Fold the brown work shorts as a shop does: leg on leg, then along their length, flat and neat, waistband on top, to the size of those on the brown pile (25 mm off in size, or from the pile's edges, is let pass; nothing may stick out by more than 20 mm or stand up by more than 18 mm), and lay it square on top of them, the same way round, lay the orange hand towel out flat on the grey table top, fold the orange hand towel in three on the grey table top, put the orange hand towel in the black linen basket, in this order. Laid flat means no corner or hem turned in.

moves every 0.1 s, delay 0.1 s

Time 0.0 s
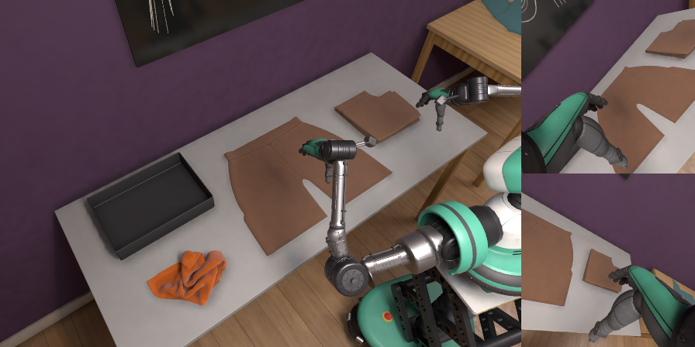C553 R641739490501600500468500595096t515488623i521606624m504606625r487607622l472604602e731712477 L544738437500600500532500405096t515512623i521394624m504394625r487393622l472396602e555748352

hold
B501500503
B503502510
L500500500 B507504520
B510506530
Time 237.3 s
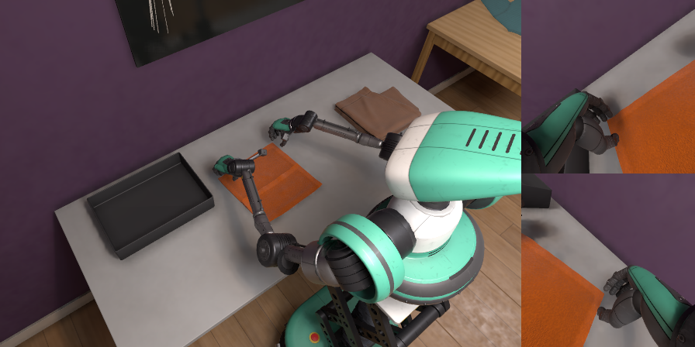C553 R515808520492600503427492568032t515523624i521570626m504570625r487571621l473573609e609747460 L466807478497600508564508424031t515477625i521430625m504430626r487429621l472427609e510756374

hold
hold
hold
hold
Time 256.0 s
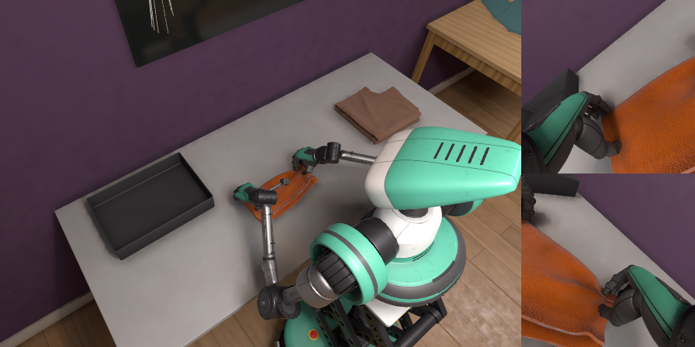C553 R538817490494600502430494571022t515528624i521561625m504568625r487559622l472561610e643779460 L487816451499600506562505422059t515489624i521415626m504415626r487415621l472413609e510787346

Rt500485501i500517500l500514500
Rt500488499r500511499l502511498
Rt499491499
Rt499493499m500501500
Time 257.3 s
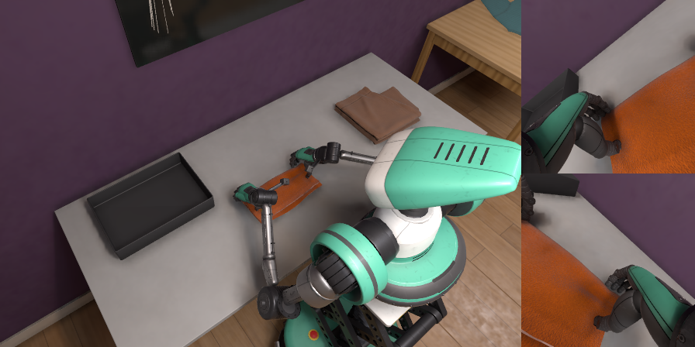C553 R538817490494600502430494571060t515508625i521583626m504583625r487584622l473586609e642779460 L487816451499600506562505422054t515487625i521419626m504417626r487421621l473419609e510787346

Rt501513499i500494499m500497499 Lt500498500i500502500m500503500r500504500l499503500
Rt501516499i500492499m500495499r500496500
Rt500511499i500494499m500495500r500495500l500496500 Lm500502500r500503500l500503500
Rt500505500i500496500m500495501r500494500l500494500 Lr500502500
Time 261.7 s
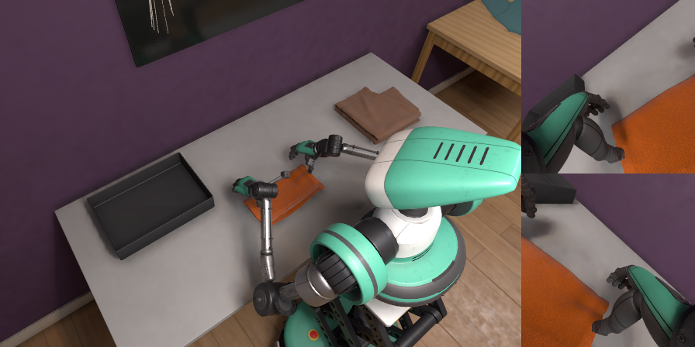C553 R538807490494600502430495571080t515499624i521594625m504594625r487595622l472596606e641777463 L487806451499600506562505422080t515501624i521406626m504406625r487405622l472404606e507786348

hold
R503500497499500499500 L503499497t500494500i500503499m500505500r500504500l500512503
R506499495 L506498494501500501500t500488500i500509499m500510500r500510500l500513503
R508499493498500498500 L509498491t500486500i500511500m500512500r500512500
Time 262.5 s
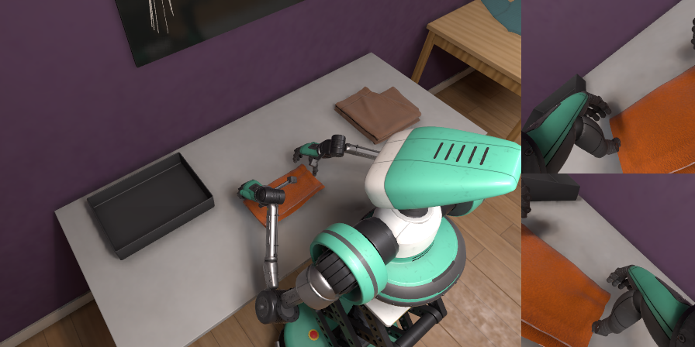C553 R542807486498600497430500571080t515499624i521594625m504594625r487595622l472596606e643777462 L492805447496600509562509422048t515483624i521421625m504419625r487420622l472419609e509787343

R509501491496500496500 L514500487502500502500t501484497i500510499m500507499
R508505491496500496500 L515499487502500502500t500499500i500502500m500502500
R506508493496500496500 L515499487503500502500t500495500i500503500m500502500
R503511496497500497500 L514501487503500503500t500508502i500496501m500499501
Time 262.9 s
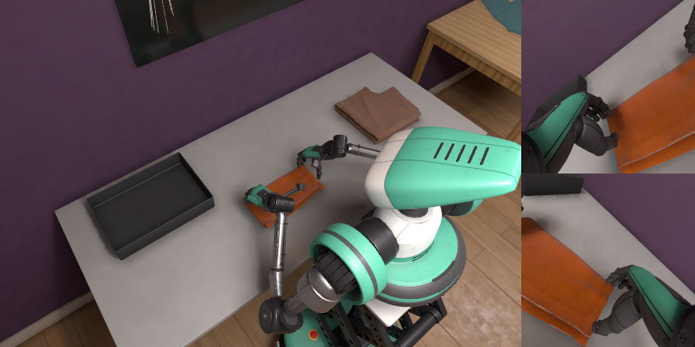C553 R546808482503600492430508571080t515499624i521594625m504594625r487595622l472596606e645776463 L498804441493599513562514422039t515478623i521425625m504423625r487422622l472420609e511787336

R501511499 L513502488503500503500
R499511501 L513502489503500503500t500505500
R498511503 L512502490503500503500
R497510503499500500500 L511501491503500502500
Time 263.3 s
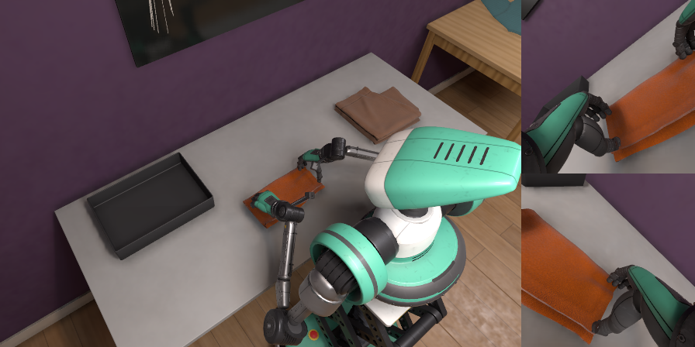C553 R546813481505599490430510571080t515499624i521594625m504594625r487595622l472596606e645777462 L504805437489598517561520423046t515484625i521423626m504422626r487422622l472420609e515787329

R497509503 L508501493503500502500
R497505503 L505501496
hold
R500500500
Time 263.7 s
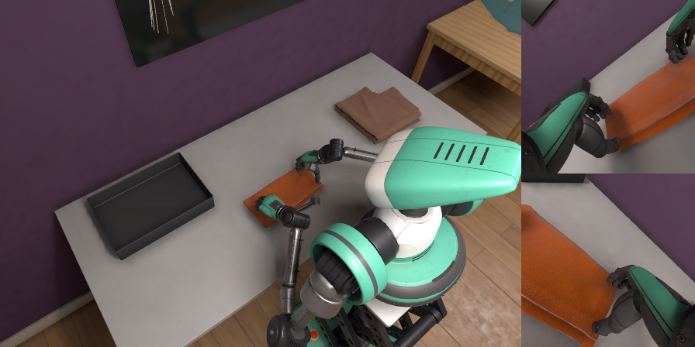C553 R545816482505599489430511571080t515499624i521594625m504594625r487595622l472596606e644778461 L507806434486597521560525424046t515484624i521423626m504422626r487422622l472420609e517787324

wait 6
L500500499
Rm501500500
hold
hold
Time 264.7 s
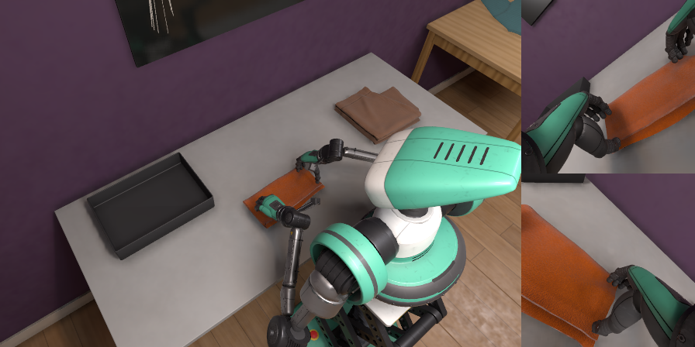C553 R545816482505599489430511571080t515499624i521594625m504594625r487595622l472596606e644778461 L507806434487597520560524424046t515484624i521423626m504422626r487422622l472420609e517787324

R500494500
R500487500
R500483500501500501500
R500484500m499500500 L500500500
R501490500501500501500
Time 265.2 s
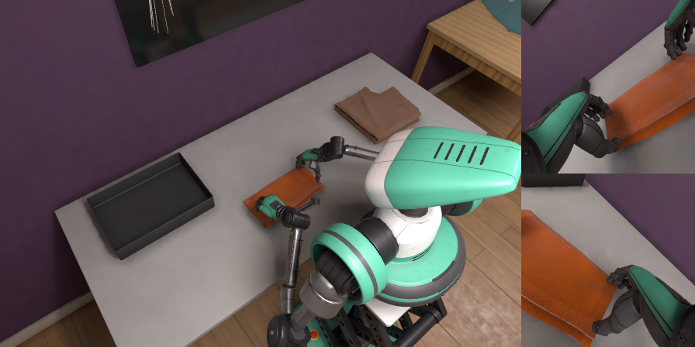C553 R545812482504599490430510571080t515499624i521594625m505594625r487595622l472596606e644777462 L507806434487597520560524424046t515484624i521423626m504422626r487422622l472420609e517787324

hold
hold
hold
R502495494503500503500t500506500i500494500m500495500r500495500l501488503
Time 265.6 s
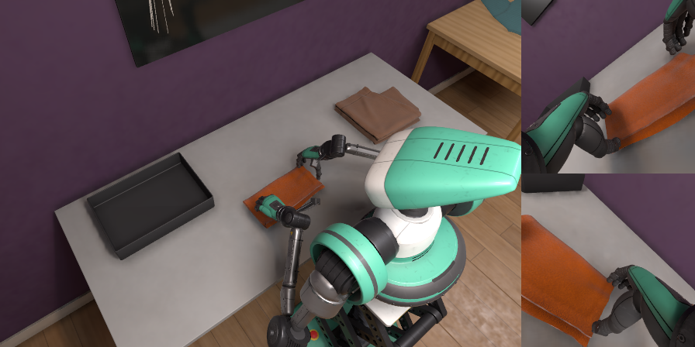C553 R545809483503600491430509571080t515499624i521594625m504594625r487595622l472596606e644776463 L507806434487597520560524424046t515484624i521423626m504422626r487422622l472420609e517787324

R505491488506500505500t500511500i500489500m500489500r500489500
R508491484508500507500t500512500i500488500m500488500r500488500l500490502
R510494482508500507500t500511500i500489500m500488500r500488500l500495500
R510497483508500507500t500504500i500497500m500499500r500494500
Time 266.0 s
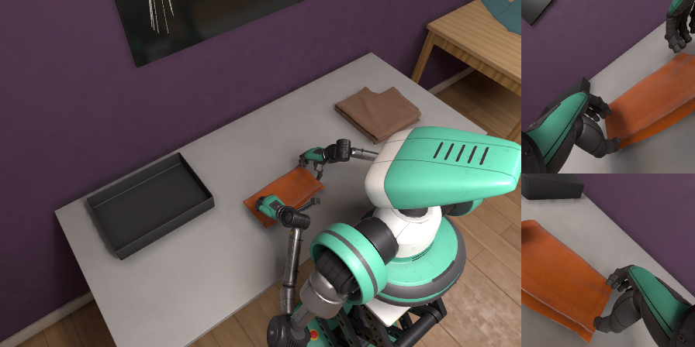C553 R547806479497600498430500572061t515508624i521584625m504585625r487585622l473584609e649777461 L507806434487597520560524424046t515484624i521423626m504422626r487422622l472420609e517787324

R509500485508500506500t501518498i500490499m500496499r500496500l500497500
R509502487507500506500t500502500i500498500m500497500
R508503488506500506500t501507499i500495499m500495499
R507503490505500505500t500495500i500502500m500499500
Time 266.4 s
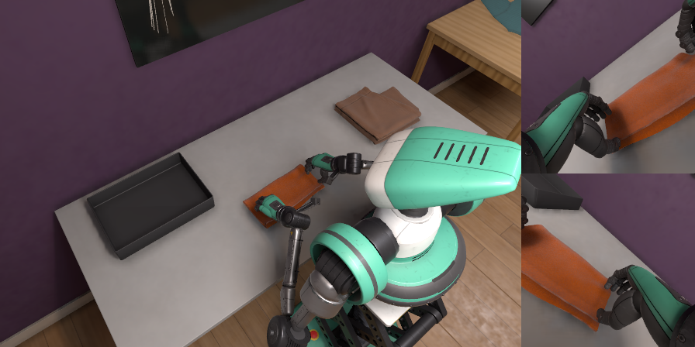C553 R550806473488599509431485571040t515522624i521575625m504579625r487578622l472580609e657777457 L507806434487597520560524424046t515484624i521423626m504422626r487422622l472420609e517787324

R505503492505500504500t500497500
R503503496
hold
R500500500
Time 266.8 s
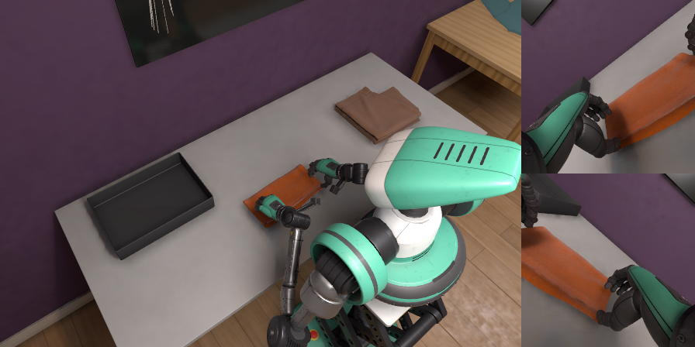C553 R552807470482597516432476569045t515517624i521576625m504577625r487578622l472580609e663777454 L507806434487597520560524424046t515484624i521423626m504422626r487422622l472420609e517787324

hold
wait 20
R501502499 L500502499
R501505499499500500500 L501505498499500499500
R502508499498500499500 L501508496498500498500
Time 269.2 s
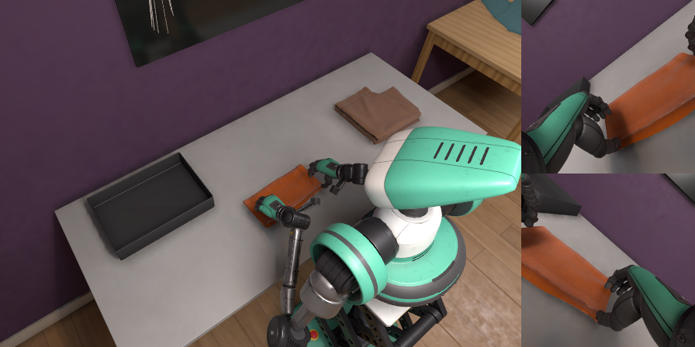C553 R552807470482597516432476569045t515517624i521577625m504577625r487578622l472580609e663777454 L507806434487597520560524424046t515484624i521423626m504422626r487422622l472420609e517787323

R502509500e501497502 L501509496
R501510500498500498500 L501510497498500499500
R501511500 L501511498498500499500
R500511500498500498500 L501511499
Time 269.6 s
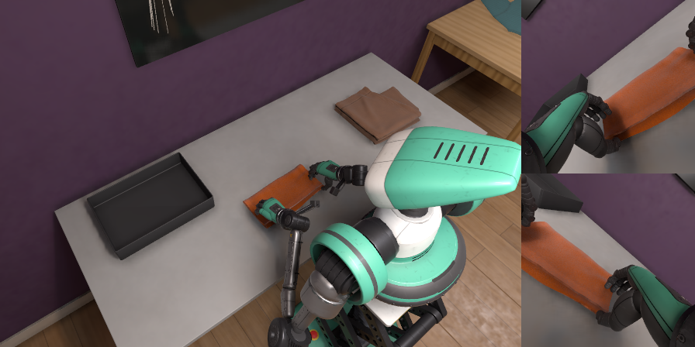C553 R553811470484598513432479570045t515517624i521577625m504577625r487578622l472580609e663777454 L507810433489598518561521423046t515484624i521423626m504422626r487422622l472420609e517787322

R500511500 L501511499499500499500
R500510500498500499500 L500511500499500498500
R500510500498500499500 L500510500
R500508501 L500508500499500499500
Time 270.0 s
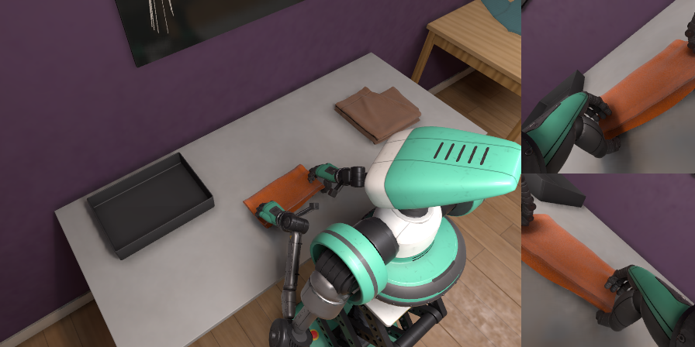C553 R553816469486598510431483570045t515517624i521577625m504577625r487578622l472580609e663778453 L507815432491598516561518423046t515484624i521423626m504422626r487422622l472420609e518787321

R500507500499500499500 L500507500
R500504500 L500504500
L500502500
hold
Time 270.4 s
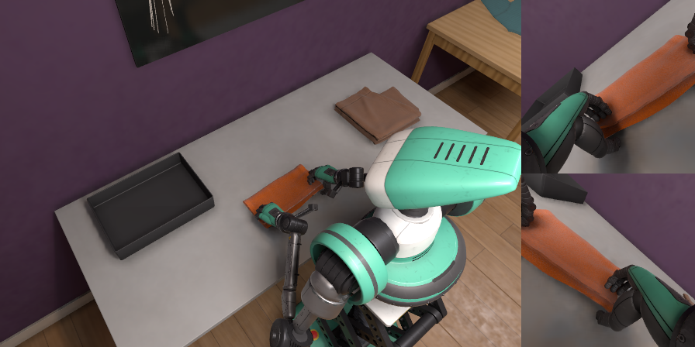C553 R553819469487599509431484571045t515517624i521577625m504577625r487578622l472580609e662778453 L507817432491598515561517423046t515484624i521422626m504422626r487422622l472420609e519787321

Ri500501501 Lm500500499
Rt500502501i500498501m500498501r500497500l500498500 Lt500497501i500504500m500503500r500503500l500503500
R499501501t500505500i500496500m500496500r500495500l500496500 L499501501500500501500t500495501i500506500m500505500r500505500l500505500
R498501502501500501500i500494500m500495500r500495500l500496500 L499502502501500501500t500495500i500506500r500505500l500505500
R498501502502500501500t500505500i500494500m500495500r500495500l500496500 L498502503502500502500t500494500i500506500m500505500r500505500l500505500
R498501502502500501500t500504500i500495500m500495500r500495500l500496500 L498502502503500502500t500495500i500507500m500505500r500505500l500505500
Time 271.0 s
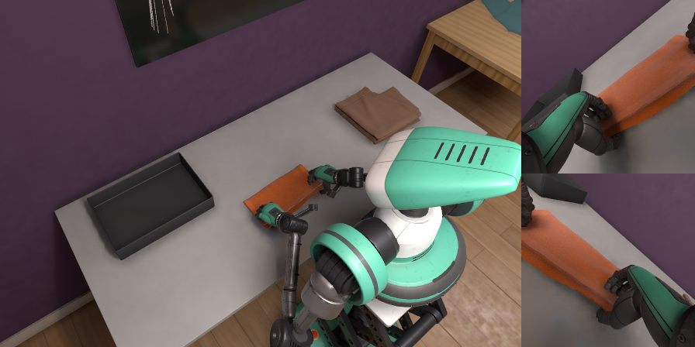C553 R553819470486599510431483570039t515521624i521574626m504575625r487574622l472576609e662778453 L507817433491598516561518423039t515481625i521427626m504426625r488426622l472425609e519787322

R498501502502500502500i500494500m500495500r500495500l500496500 L498502502503500502500t500495500i500507500m500505500r500505500l500505500
R498501502502500502500t500504500i500493500m500495500r500495500l500495500 L498502502503500503500t500495500i500507500m500505500r500505500l500505500
R498501502503500503500t500504500i500494500m500495500r500495500l500495500 L498502503503500503500t500495500i500508499m500505500r500505500l500505500e499499498
R498501502503500503500t500504500i500493499m500495500r500495500l500495500 L499502502503500503500t500495500i500508499m500505500r500505500l500505500
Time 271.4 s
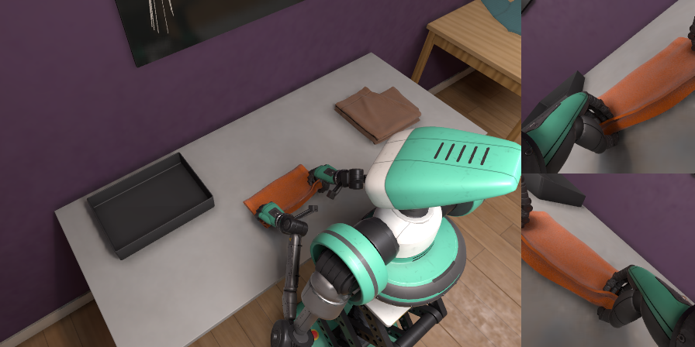C553 R552818471484598513432479570029t515524624i521568626m504569625r487568622l472571609e662778452 L506817434487597520560523424027t515475625i521434626m504432625r488432622l472431609e519787321

R498501502504500503500t500504500i500492499m500495500r500494500l500495500 L498502502504500504500t500495500i500507499m500505500r500505500l500505500
R498501503505500504500t500505500m500495500r500494500l500494500 L498503502505500505500t499494500i500506500m500505500r500505500l500505500
R498502502506500505500t499505500i500494500m500495500r500494500l500494500 L498503502506500506500t499494500i500506500m500505500r500506500l500505500
R498502502507500506500t499505500i500494500m500496501r500494500l500494500 L499503501507500506500t499494499i500506499m500505500r500506500l500505500
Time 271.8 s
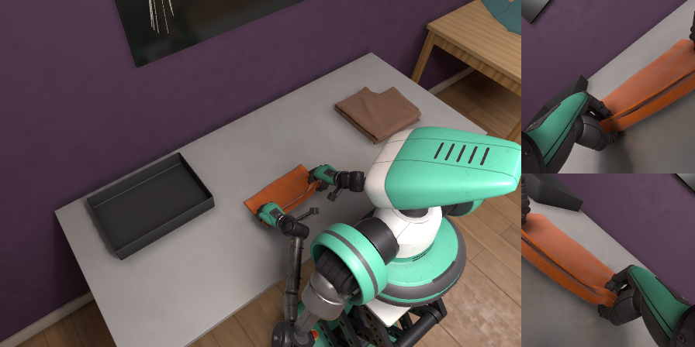C553 R551818472478596520433471568017t516529625i521560626m504562625r487560622l472564609e664779450 L505817435481595527558533425014t515469625i521441626m504439625r488439622l472438609e521787319

R498503502509500507500t499506499i500493499m500495500r500494500l500494500 L498503501508499507500t500493499i500508499m500505500r500506500l500505500
R499503502509500508500t500507500i500492499m500495500r500494500l501494500 L498504502508499507500t500493499i500508499m500505500r500506500l500505500
R499503502506500506500t500502499i500492499m500494499r500494499l501494500 L498504501506500505500t500498499i500502499m500506499r500506500l500506500
R499503502m500494500r500493499l500494500 Lm500507499r500506499l500506500
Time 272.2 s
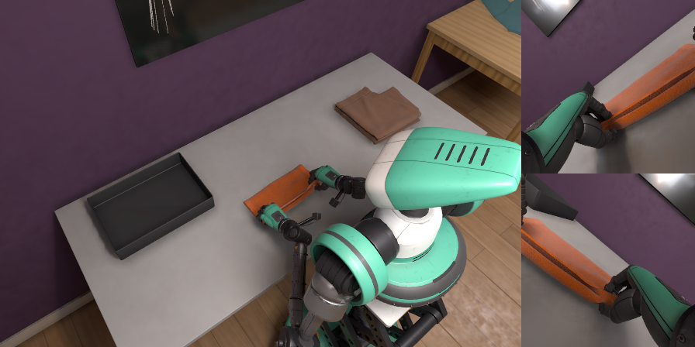C553 R550818472470591529436458564010t515532625i521556626m504558626r487554622l472557610e666780447 L505817436473590536555544430008t515467625i521445627m504443626r487446622l472443609e524787316

Ri499497498m500494499l500494500 Lm500507499r500506499l501506500
Ri499499499m500494500 L499503501t499497500i500504499m500502499r500503499l501503500
Rt500502500m500493499 Lt501481494i499512496m500505497
Rt500509498i499493498m501497498 Lt503466485i498521491m501509494
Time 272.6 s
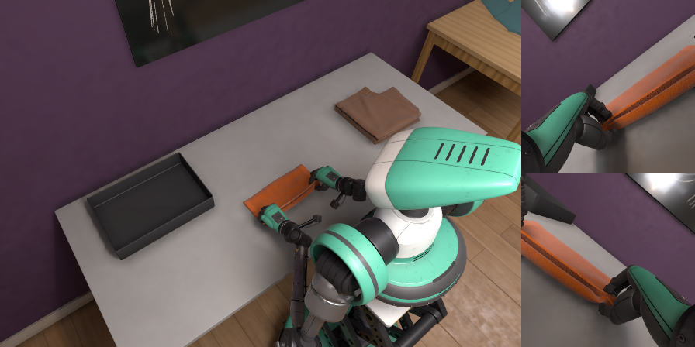C553 R550818472468589531437455563009t515531624i521555626m504553626r487548622l472550610e667780446 L505817436472588538554547430008t516468625i521443626m504446627r487451622l473450610e525787315

Rt502526491i499484494m501492495 Lt505456475i498527487m501514492r500502500l500501500
Rt505540481i498476489m501488493
Rt506543477i498474487m501486493
Ri497474487m502486493 Li497527487
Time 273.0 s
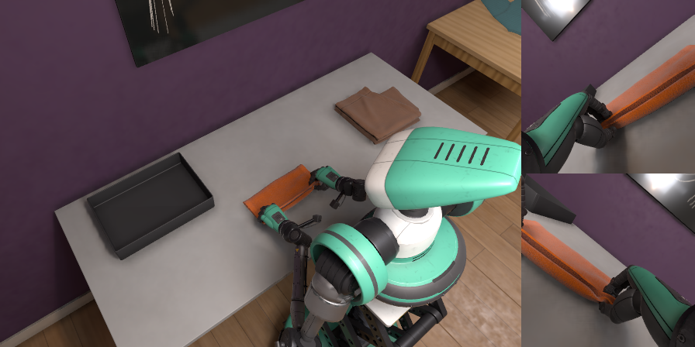C553 R550818473468589531437455563004t515534624i522553626m502552626r487548622l472549610e667780446 L505817436472588538554547430003t516463624i521445626m502445626r487452622l473451610e525787315

Rt506542477i497473487m504486493 Lm503515493
R500502501m504485493 L499502500t506459476
R501497501500500500500t506543476i497472486 L499496500i497528486
R501490501501501500500i497471485m504484492 L499490501t505458476
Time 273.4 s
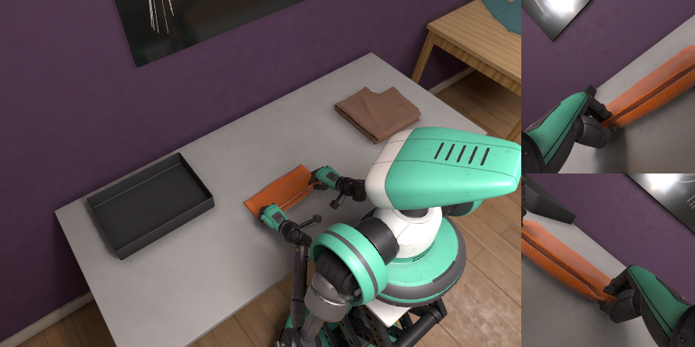C553 R550818473467589531437455563003t515535624i521553626m502552626r487548622l472549610e667780446 L505817436472588538554547431002t516463624i522445626m501446626r487452622l473451609e525787315

R500484501501501501500 L498483501
R498479502e499496507 L497479502m504515493
R498477504501500501500t506544476e498495510 L497477504i497529486
R497476506e497496509 L496476507500501501500
